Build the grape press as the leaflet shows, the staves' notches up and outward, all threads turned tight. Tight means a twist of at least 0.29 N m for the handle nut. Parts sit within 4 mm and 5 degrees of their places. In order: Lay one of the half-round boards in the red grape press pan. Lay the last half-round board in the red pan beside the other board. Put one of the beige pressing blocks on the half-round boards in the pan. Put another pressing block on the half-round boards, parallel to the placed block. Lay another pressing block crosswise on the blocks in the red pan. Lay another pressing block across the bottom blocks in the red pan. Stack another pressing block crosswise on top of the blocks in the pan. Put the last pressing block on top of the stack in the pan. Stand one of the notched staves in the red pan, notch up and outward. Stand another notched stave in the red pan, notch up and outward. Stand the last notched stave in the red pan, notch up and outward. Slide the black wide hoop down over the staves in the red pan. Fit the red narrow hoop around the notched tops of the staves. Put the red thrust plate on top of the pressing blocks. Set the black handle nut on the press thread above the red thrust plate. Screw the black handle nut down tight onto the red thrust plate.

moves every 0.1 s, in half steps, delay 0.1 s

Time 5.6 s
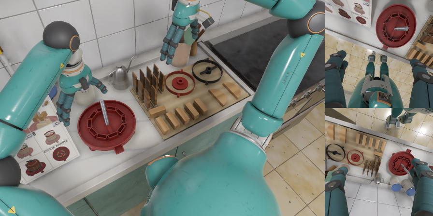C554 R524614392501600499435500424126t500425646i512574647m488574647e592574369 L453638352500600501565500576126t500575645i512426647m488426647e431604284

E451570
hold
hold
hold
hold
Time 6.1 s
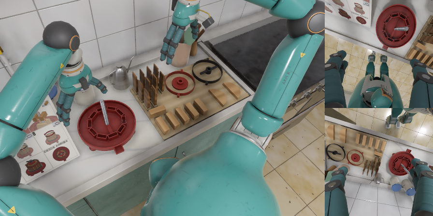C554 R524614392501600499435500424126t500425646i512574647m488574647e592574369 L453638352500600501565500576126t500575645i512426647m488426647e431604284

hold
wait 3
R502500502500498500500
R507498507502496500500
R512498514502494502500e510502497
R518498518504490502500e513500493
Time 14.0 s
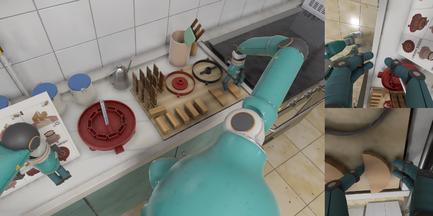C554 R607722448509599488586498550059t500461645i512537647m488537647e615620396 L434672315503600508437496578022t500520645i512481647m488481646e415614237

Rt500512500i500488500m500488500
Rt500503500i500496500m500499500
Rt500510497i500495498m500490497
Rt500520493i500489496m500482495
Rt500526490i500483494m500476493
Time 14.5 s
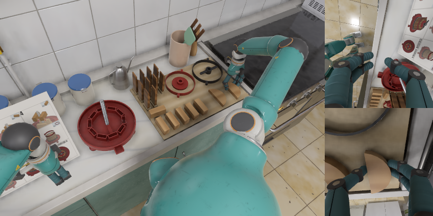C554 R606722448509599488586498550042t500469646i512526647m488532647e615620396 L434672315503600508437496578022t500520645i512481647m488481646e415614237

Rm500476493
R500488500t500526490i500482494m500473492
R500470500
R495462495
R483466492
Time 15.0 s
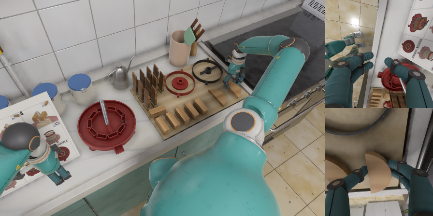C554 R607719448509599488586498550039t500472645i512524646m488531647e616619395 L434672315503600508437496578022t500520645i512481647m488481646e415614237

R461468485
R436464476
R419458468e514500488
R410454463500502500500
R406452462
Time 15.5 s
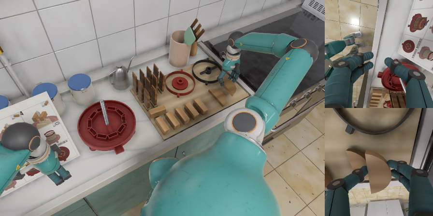C554 R594709443510599488586497550039t500472645i512524646m488531647e620617391 L434672315503600508437496578022t500520645i512481647m488481646e415614237

R408454461
R404454462
R404452462498502500500
R406452462
R406452460
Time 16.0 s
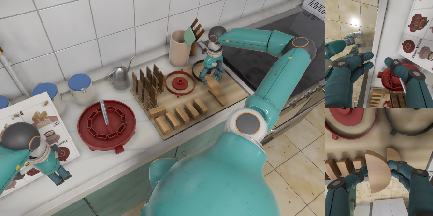C554 R568696433510599489587497549039t500472645i512524646m488531647e617617393 L434672315503600508437496578022t500520645i512481647m488481646e415614237

R406454460
R404456460500502500500
R404460462
R402466460498502502500
R398474459e426488527
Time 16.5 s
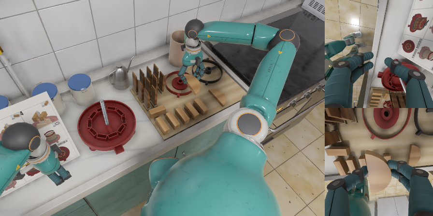C554 R542684423510599489588496548039t500472645i512524646m488531647e605615401 L434672315503600508437496578022t500520645i512481647m488481646e415614237

R398484459e418484528
R396490459500502500500
R394496457
R396498459
R396500457
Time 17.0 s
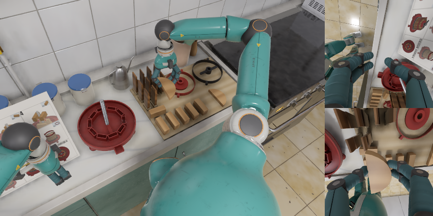C554 R514680412510599489588497546039t500472645i512524646m488531647e582612408 L434672315503600508437496578022t500520645i512481647m488481646e415614237

R398500459498502502500i500483495e401496502
R396500457e398492494
R394500457500502500500e397498488
R396502457
R402502462
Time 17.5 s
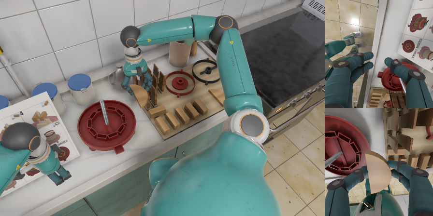C554 R489680402509599488589497545039t500472645i512524646m488531647e555611408 L434672315503600508437496578022t500520645i512481647m488481646e415614237

R410504465500502502500
R429520471
R456546483
R479564493
R494566499
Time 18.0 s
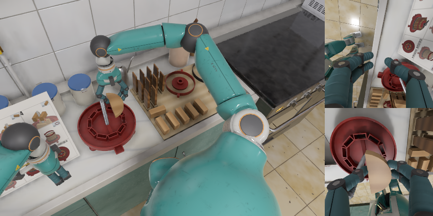C554 R465685393509599488590497544039t500472645i512524646m488531647e534616403 L434672315503600508437496578022t500520645i512481647m488481646e415614237

R500556500
R500544498
R500526500
R500510500
hold
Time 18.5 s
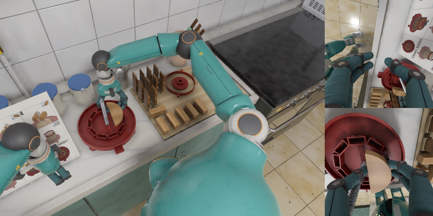C554 R464699392509599489589497545039t500472645i512524646m488531647e531623403 L434672315503600508437496578022t500520645i512481647m488481646e415614237

hold
R500502500
R496508498500498500500e490498497
R491518495498496498500
R487522494498494498500
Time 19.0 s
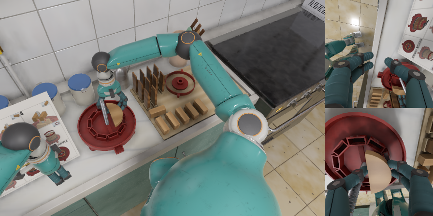C554 R464700392509599488589497545039t500472645i512524646m488531647e531623403 L434673315504600508437496578022t500520645i512481647m488481646e415614237

R486520496498494498500
R492520497
R496518498500498500500
R498514500
R498510500
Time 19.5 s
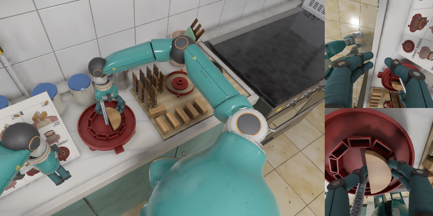C554 R461706391511599488587496549039t500472645i512524646m488531647e527626402 L434672315503600508437496578022t500520645i512481647m488481646e415614237

R500508500i500484496m500473491
hold
hold
Rt500520494i500488497m500479494
Rt500507498i500496499m500493498
Rt500499500i500501500m500501500
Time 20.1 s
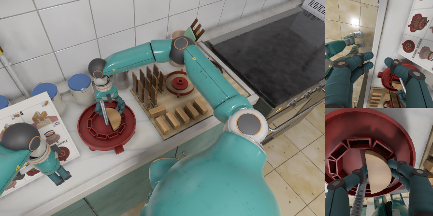C554 R461707391511599488587496549040t500471645i512525646m488531647e526627401 L434673315504600508437496578022t500520645i512481647m488481646e415614237

Rt500498500i500502500m500502500
Rt500497500i500503500m500503500
Rt500497500i500504500m500504500
Rt500494500i500509501m500504500
Ri500509501m500502500
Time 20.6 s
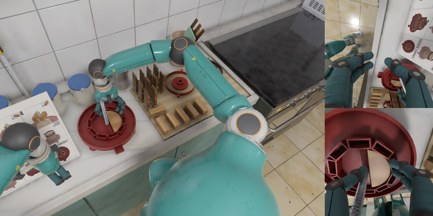C554 R461707391511599488587496549048t500467645i512529646m488536647e526627402 L434672315503600508437496578022t500520645i512481647m488481646e415614237

hold
R500500500
R500498500i500505501
R500480500
R502458500i500505501
R500434500i500501500
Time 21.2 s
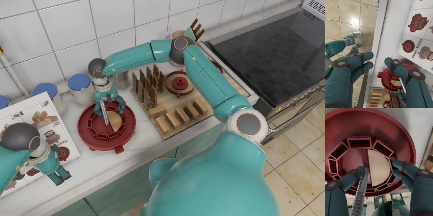C554 R461706391511599488587496549057t500463645i512536647m488537647e526627402 L434672315503600508437496578022t500520645i512481647m488481646e415614237

R502420502
R513414510
R530420520502498500500i500499500
R552440537504498502500
R572468553504498502500e578472524
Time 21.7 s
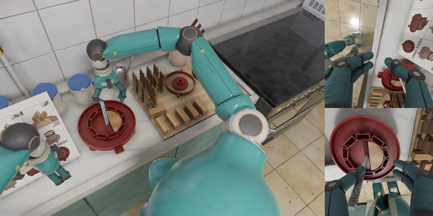C554 R464685393511599489587496549057t500463645i512538647m488537647e532616402 L434672315504600508437496578022t500520645i512481647m488481646e415614237

R585488563504498502500
R587496565505498505500
R591504561505496505500
R596506558506496503500
R601512550506498503500
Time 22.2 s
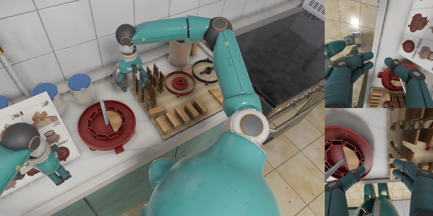C554 R484681407507599493586498550057t500463645i512537647m488537647e556612409 L434673315504600508437496578022t500520645i512481647m488481646e415614237

R602518541508498503500
R603522531508498503500e602500492
R606526523506496503500e603500484
R607528517505496505500
R607528515505498505500
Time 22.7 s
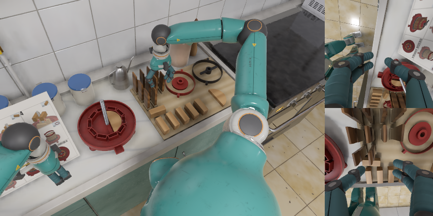C554 R514686419504600499585498553057t500463645i512537647m488537647e585613408 L434673315504600508437496578022t500520645i512481647m488481646e415614237

R607530513506498503500
R607530513506498503500
R607530515506498503500
R607530515506498503500
R607530515506498503500
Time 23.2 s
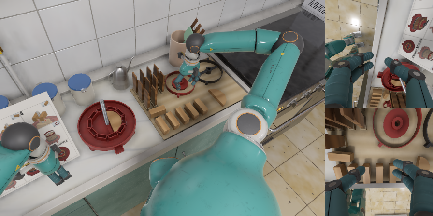C554 R543694423499600504584498555057t500463645i512537647m488537647e612616397 L434672315504600509437496578022t500520645i512481647m488481646e415614237

R607530513506498503500
R607528515508496503500e567506432
R607530515508496503500e559508433
R605530515506498503500e548506437
R601528512506498503500
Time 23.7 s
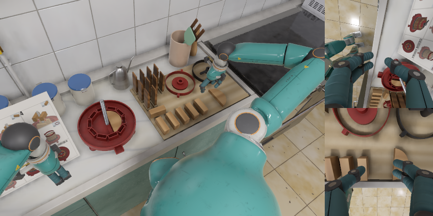C554 R572702426496599510582498557057t500463645i512537647m488537647e631617379 L434672315504600509437496578022t500520645i512481647m488481646e415614237

R583526510506498503500
R562526507
R534530506502500500500
R512532503
R502522500
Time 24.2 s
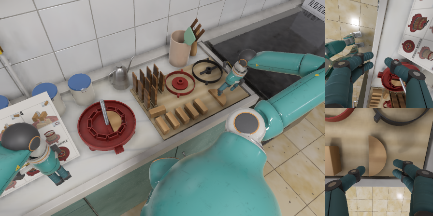C554 R591710429493599513581498558057t500463645i512537647m488537647e637617369 L434672315503600509437496578022t500520645i512481647m488481646e415614237

hold
R498500500
hold
hold
hold
R496514498500498500500t500497501i500501500m500502500
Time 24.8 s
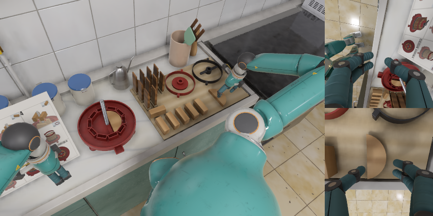C554 R592712429494599513581497558057t500463645i512537647m488537647e636617371 L434672315503600508437496578022t500520645i512481647m488481646e415614237

R495528495e495508511
R497534496t500498500e492506515
R496534500e487498521
R498530500e485490522
R500524500e486492518
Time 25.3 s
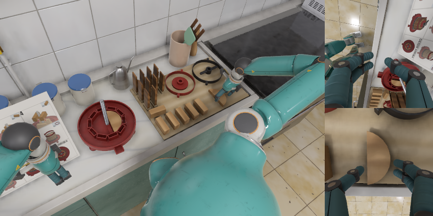C554 R591719428493599513581497559060t500461646i512538647m488538647e634617374 L434672315503600509437495578022t500520645i512481647m488481646e415614237

R502512500e493496509
hold
hold
hold
Rt500504500i500495500m500496500
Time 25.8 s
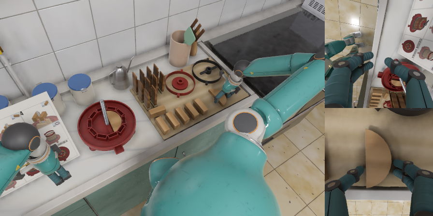C554 R591722428494599513581497559061t500460645i512538647m488538647e632616377 L434672315503600508437496578022t500520645i512481647m488481646e415614237

Rt500512500i500488500m500488500
Rt500512500i500488500m500488500
Rt500512500i500488500m500487500
Rt500504499i500494498m500498499
Rt500514495i500486495m500493497
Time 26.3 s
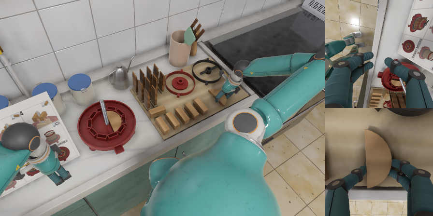C554 R591722428494599513581497559044t500468646i512532648m488527647e632616377 L434672315503600508437496578022t500520645i512481647m488481646e415614237

Rt500524491i500478493m500486495
Rt500527490i500476493m500484495
R500498500t500527491i500474493m500483495
R500482500
R498464498
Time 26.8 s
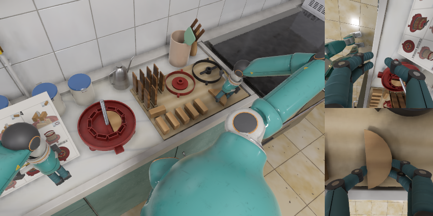C554 R591722428494599513581497559041t500470645i512531647m488525646e632616377 L434672315503600508437496578022t500520645i512481647m488481646e415614237

R489462495498506502500i500474492
R475468491498514502500
R452466484496530502500
R428460477494546503500
R411454471491554505500
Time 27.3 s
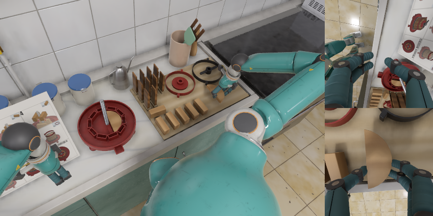C554 R583712425494599512589500545041t500470645i512531647m488525646e634615374 L434672315503600508437496578022t500520645i512481647m488481646e415614237

R405452468491558505500e478508536
R405450468489560505500
R405450470491562505500
R405452470492562503500
R403452468492560503500
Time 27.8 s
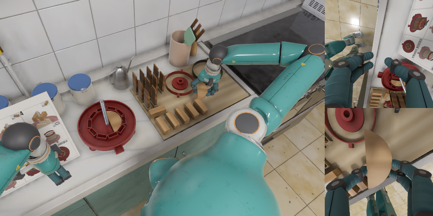C554 R558698417496600508600504491041t500470645i512531647m488525646e626616384 L434672315503600508437496578022t500520645i512481647m488481646e415614237

R403450468492562501500
R405450468492562501500
R405450470492562501500
R405450470492560501500
R405450468492560499500
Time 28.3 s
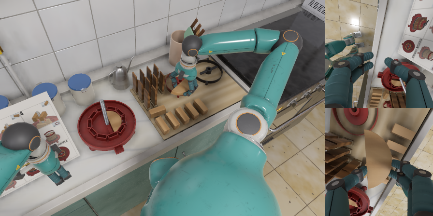C554 R532685409499600503579502439041t500470645i512531647m488525646e608615399 L434672315503600508437496578022t500520645i512481647m488481646e415614237

R403450468494562499500e403478535
R405450470494562497500e402474524
R405450470494560497500e401474516
R405454468494560497500e400478510
R401452468494562497500e399476502
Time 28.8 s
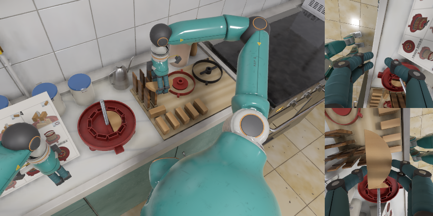C554 R508673402502600498540498408041t500470645i512531647m488525646e582610407 L434673315504600508437496578022t500520645i512481647m488481646e415614237

R401462468495564495500e394480495
R399470468495566495500e395480487
R397478465495566493500e394482479
R395488465495566491500e390490473
R393490467497568492500e392492463
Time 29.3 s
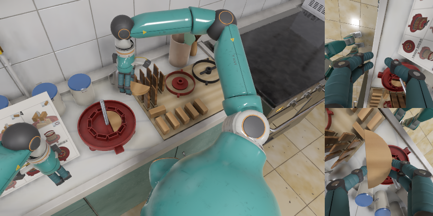C554 R481664393504600493481494402041t500470645i512531647m488525646e553604405 L434673315504600508437496578022t500520645i512481647m488481646e414614237

R395498467497568492500
R393500467497566492500
R399506470499562492500
R419516474499552494500
R442532481498538496500
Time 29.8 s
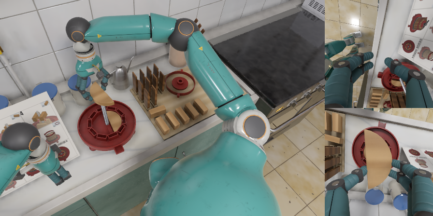C554 R453663384507599488427496432041t500470645i512531647m488525646e524605392 L434673315503600508437496578022t500520645i512481647m488481646e415614237

R469562492500520498500
R488588499500508500500
R498604502500502500500
R500606502
R500590500
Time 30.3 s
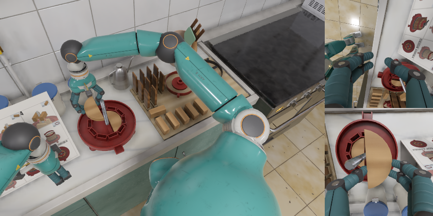C554 R444684382507599486416499446041t500470645i512531647m488525646e515615389 L434672315503600508437496578022t500520645i512481647m488481646e415614237

R500570500
R500552500
R502538500
R500520500
hold
